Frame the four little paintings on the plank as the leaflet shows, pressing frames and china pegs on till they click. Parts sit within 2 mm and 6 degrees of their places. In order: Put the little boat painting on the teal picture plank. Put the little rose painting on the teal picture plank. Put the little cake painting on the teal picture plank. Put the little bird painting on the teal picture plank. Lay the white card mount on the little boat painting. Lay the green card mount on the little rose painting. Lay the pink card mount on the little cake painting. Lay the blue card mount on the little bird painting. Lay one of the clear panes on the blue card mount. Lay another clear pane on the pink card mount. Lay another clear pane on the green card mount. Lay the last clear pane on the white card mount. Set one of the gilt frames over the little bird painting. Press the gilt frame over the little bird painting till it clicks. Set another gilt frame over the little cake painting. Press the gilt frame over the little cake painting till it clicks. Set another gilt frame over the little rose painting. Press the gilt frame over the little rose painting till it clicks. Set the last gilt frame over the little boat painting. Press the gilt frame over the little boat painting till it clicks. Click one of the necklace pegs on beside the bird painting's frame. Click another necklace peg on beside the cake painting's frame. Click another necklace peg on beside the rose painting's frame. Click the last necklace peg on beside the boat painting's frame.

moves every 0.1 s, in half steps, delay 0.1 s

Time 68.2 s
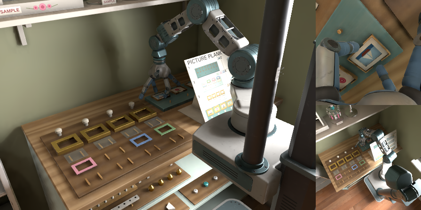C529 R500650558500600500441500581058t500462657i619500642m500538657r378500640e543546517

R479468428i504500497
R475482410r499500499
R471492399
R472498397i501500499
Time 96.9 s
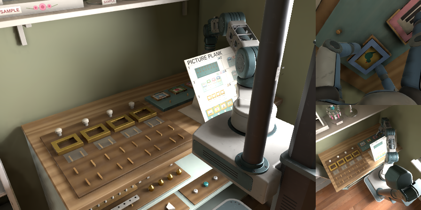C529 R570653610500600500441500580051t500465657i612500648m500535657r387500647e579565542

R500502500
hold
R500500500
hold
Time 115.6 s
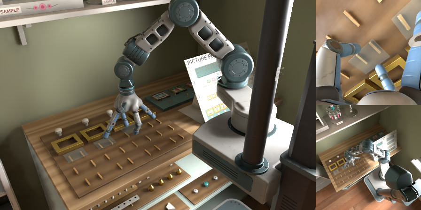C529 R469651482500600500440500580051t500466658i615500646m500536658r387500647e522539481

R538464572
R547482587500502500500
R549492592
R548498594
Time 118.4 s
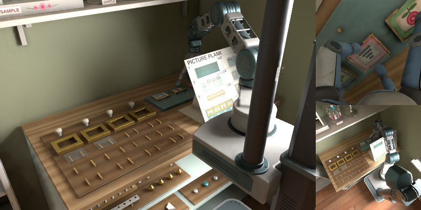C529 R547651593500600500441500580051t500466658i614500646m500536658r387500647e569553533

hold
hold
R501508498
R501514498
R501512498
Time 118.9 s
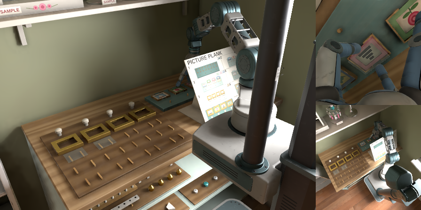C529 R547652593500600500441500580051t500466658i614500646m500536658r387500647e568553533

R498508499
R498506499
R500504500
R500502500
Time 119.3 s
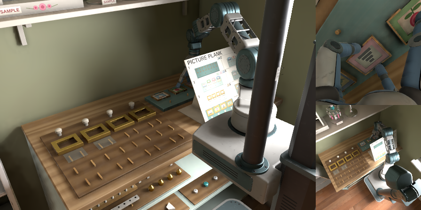C529 R547654593500600500441500580051t500466658i614500646m500536658r387500647e568554534

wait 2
R500500500t500502499m500495498
Rt500501500m500498500
Rt500499500m500501500
Rt500497500m500504500
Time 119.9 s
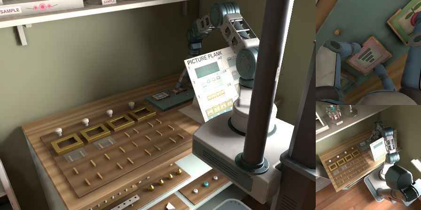C529 R547654593500600500441500580052t500465658i614500646m500536658r387500647e568554534

Rt500496500m500504500
Ri501500500r499500499
Ri505500496m500501500r494500495
Ri507500494m500499500r492500493
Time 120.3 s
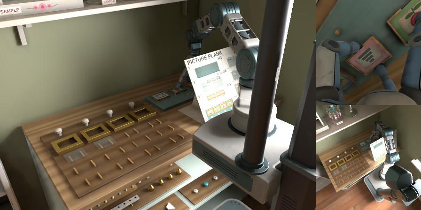C529 R547654593500600500441500580060t500461658i615500646m500540658r387500647e568554534

R500498500i506500494r492500493
R500486500i505500495r494500495
R497474496i504500497
R481462480
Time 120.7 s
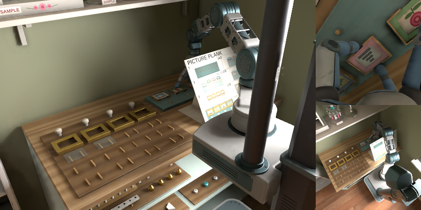C529 R547653593500600500441500580059t500461658i621500640m500539658r379500640e568553533

R465460458r499500499
R446470438
R434484426
R427494420
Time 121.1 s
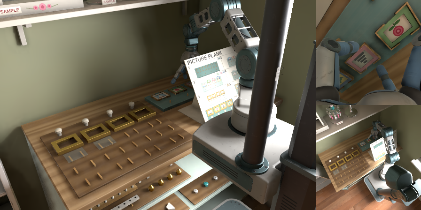C529 R540645585500600500441500581059t500461658i624500638m500539658r376500638e566546527

R430498419
R431500418e474484461
R431500418e474484461
R434500417
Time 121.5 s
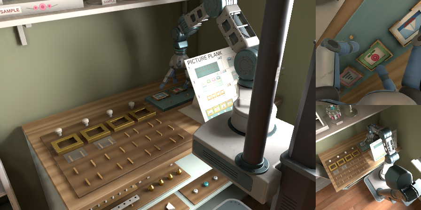C529 R524645568500600501441500581059t500461658i624500638m500539658r376500638e560540518

R432498416
R433500414
R435500415
R435500413
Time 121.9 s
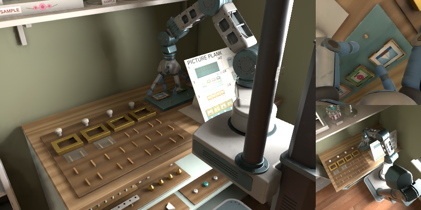C529 R508645548500600500441500581059t500461658i624500638m500539658r376500638e551536508

R435500413
R435500413500498500500
R435500415
R435500413e464504465
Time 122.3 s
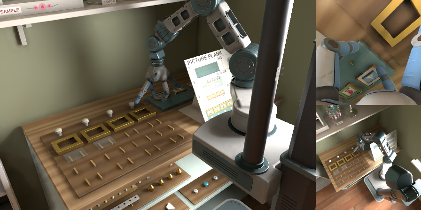C529 R496645531500600501440500580059t500461658i624500638m500539658r376500638e544535502

R435500413
R437498414
R435498415
R435500413
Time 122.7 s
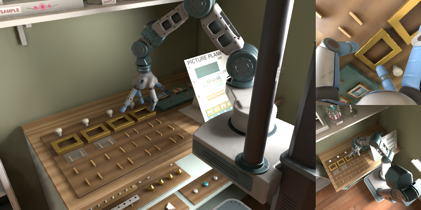C529 R482645513501600501440500580059t500461658i624500638m500539658r376500638e536535494

R437500414
R435500413
R435500413
R436500416
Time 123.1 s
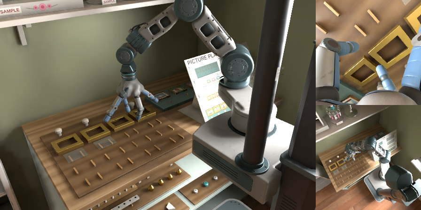C529 R467645492501600500440500580059t500461658i624500638m500539658r376500638e523537484

R436500416
R437502414
R437506414e452526457
R444514424
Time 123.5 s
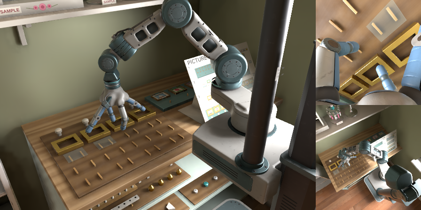C529 R453645473501600500440500580059t500461658i624500638m500539658r376500638e512541475

R454522440
R473528465
R489528486
R499518497
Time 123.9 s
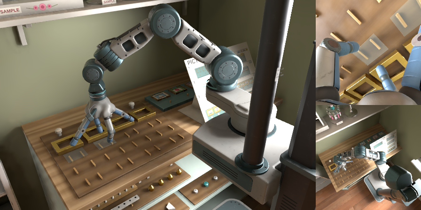C529 R445649463501600500440500580059t500461658i624500638m500539658r376500638e505546470

R500506500
hold
hold
hold
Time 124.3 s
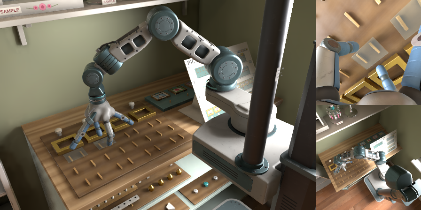C529 R445651462500600500440500580059t500461658i624500638m500539658r376500638e504547469

R498508504
R496518505
R496522505
R499518502
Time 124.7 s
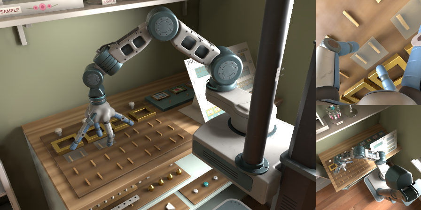C529 R444653463500600500440500580059t500461658i624500638m500539658r376500638e503548470

R500514500
R502510501
R500506500
Rm500501499
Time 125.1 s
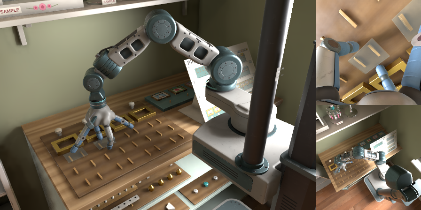C529 R444656463500600500440500580059t500461658i624500638m500539658r376500638e502549470

hold
hold
Rt500506500m500496500
hold
hold
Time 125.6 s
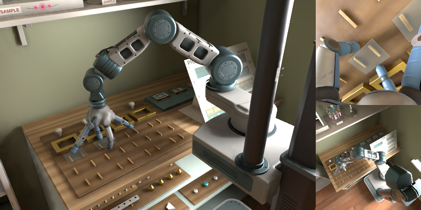C529 R444657463500600500440500580053t500465658i624500638m500537657r376500638e502549470

Rt500501499m500499500
Rt500504499i498500501m500495499r502500502
Ri496500503r504500504
Rt500504499i494500505r505500505
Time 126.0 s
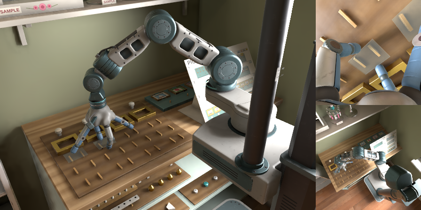C529 R444657463500600500440500580052t500466658i622500640m500537657r378500640e502549470

Ri495500504r507500505
R499498502i495500504r504500503
R500488500i495500504r503500503
R501474503i495500504r505500503
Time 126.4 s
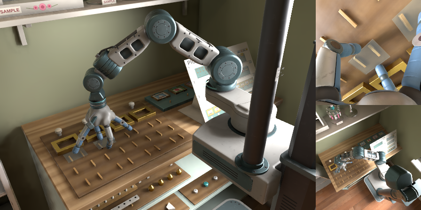C529 R444656463500600500440500580051t500466657i617500644m500537658r384500644e502549470

R511456514
R523448531i497500502r502500501
R540456555r501500501
R553472574
